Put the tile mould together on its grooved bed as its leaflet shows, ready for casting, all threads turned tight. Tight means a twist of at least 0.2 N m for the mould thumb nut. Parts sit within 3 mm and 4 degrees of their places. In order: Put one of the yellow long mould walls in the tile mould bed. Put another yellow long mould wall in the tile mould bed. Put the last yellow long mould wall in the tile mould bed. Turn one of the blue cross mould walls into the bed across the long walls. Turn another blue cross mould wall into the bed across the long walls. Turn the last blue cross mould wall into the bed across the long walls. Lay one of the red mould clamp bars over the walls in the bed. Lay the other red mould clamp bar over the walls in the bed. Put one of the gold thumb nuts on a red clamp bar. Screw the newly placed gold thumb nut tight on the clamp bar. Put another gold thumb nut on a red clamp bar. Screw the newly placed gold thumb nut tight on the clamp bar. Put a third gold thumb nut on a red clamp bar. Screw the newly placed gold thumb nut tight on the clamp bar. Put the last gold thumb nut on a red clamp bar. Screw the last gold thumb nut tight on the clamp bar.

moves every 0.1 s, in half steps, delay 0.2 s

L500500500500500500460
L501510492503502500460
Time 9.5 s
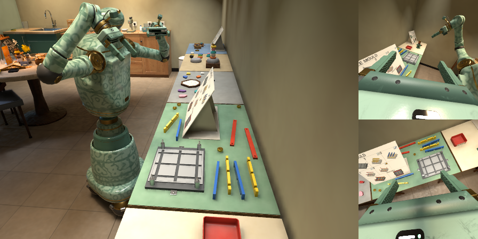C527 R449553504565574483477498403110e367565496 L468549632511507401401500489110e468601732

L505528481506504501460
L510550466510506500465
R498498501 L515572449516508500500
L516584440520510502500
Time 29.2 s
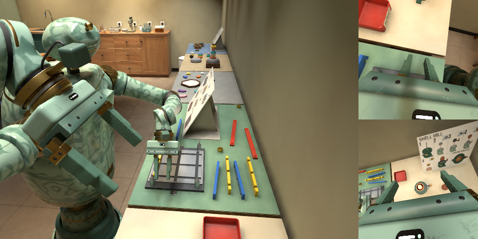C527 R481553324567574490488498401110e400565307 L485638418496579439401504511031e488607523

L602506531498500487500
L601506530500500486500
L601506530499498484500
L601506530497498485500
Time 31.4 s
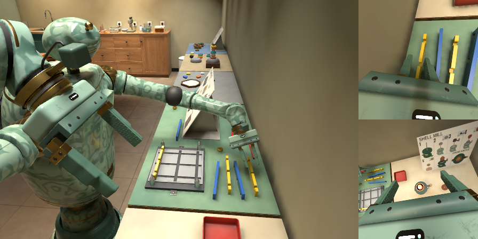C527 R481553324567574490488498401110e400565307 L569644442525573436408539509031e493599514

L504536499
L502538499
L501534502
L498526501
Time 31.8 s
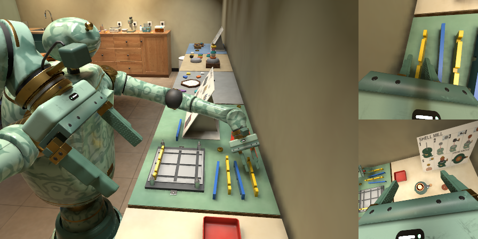C527 R481553324567574490488498401110e400565307 L570650442524572435408539509031e493601511

L498512501
L500502500
hold
L500498500500502500470
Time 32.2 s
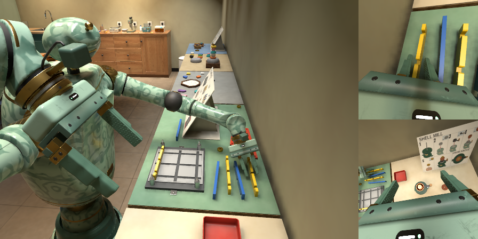C527 R481553324567574490488498401110e400565307 L570655442525572435409539509031e492604509

hold
L500500500
hold
hold
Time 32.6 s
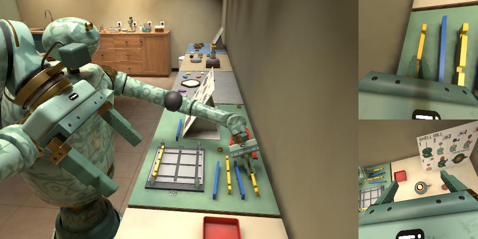C527 R481553324567574490488498401110e400565307 L570655442524572435409539510010e492603508

hold
L494484502
L484466505
L459456515501500504500
L431458522500500512500
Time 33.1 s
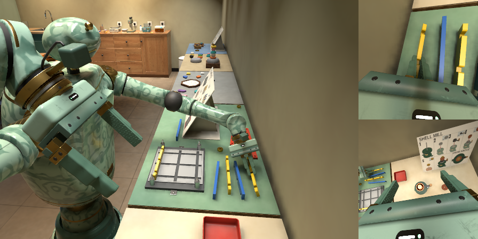C527 R481553324567574490488498401110e400565307 L569654442524572435409539510010e492603510

L409468526500500519500e479500588
L399480528501500523500e475502579
L396490528502502525500
L394496529503502527500
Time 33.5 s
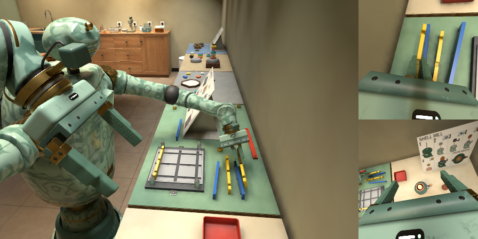C527 R481553324567574490488498401110e400565307 L556646446519575436406533509010e489602527

L394500529503502527500
L397504529503502527500
L405508527502502525500
L419512522500502519500
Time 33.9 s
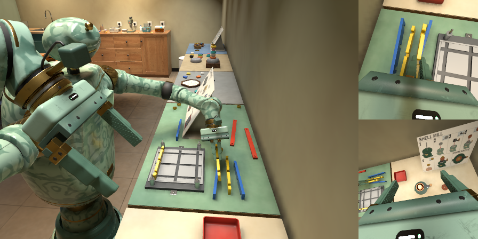C527 R481553324567574490488498401110e400565307 L533645452505578438402515510010e483602541

L448520515500500512500
L474524508
L489516502
hold
